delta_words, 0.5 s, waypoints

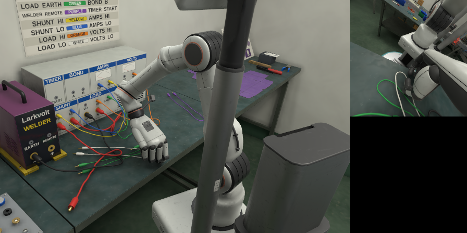R -29 712 911, 5 100 5, 69 0 -72, 3, tips 24 49 155, 25 85 157, 9 62 105, -14 57 94, -30 55 85. Base. Camera 717, 4 49 87, 100 -8 0

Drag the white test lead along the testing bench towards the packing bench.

R left 2 down 8 near 2 tipaway 0 close 3t500504500i500497499m500500500r500500500l500500498 B500499500
